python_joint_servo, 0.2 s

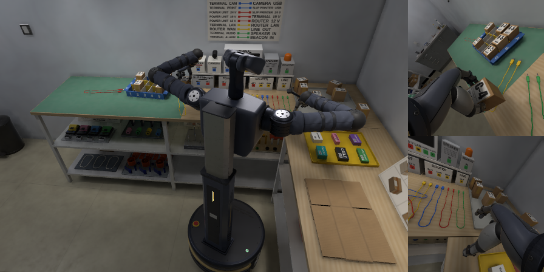R joints 94 62 -102 120 45 -49 81, 557 -190 161, 17 27 -95, 98 0 17, 89, tips 15 -5 125, 24 99 126, 6 98 125, -10 40 67, -21 39 59. L joints 135 81 -125 106 65 -115 113, 412 552 249, 0 0 -100, 17 -99 0, 48, tips 15 -16 124, 24 -78 125, 6 -78 125, -10 -43 56, -22 -42 51. Torso joints 683. Base. Camera -956 -459 1091, 66 42 -62, 52 -85 -3
right.servo_j([1.633, 1.081, -1.778, 2.091, 0.794, -0.852, 1.410])
right.gripper.move(0.089)
right.move_thumb(0.015, -0.005, 0.125)
right.move_index(0.024, 0.099, 0.126)
right.move_middle(0.006, 0.098, 0.125)
right.move_ring(-0.010, 0.040, 0.067)
right.move_little(-0.021, 0.039, 0.059)
left.servo_j([2.360, 1.420, -2.189, 1.851, 1.127, -2.012, 1.973])
left.gripper.move(0.048)
left.move_thumb(0.015, -0.016, 0.124)
left.move_index(0.024, -0.078, 0.125)
left.move_middle(0.006, -0.078, 0.125)
left.move_ring(-0.010, -0.043, 0.056)
left.move_little(-0.022, -0.042, 0.051)
torso.move(0.683)
base.move(0.000, 0.000, 0.000)

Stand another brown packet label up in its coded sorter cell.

right.servo_j([1.632, 1.084, -1.778, 2.091, 0.794, -0.849, 1.408])
right.move_middle(0.006, 0.099, 0.125)
left.servo_j([2.357, 1.413, -2.188, 1.849, 1.130, -2.013, 1.976])
left.gripper.move(0.033)
left.move_thumb(0.017, -0.041, 0.119)
left.move_index(0.023, -0.066, 0.123)
left.move_middle(0.005, -0.065, 0.121)
left.move_little(-0.021, -0.042, 0.051)
base.move(0.000, 0.000, 0.034)
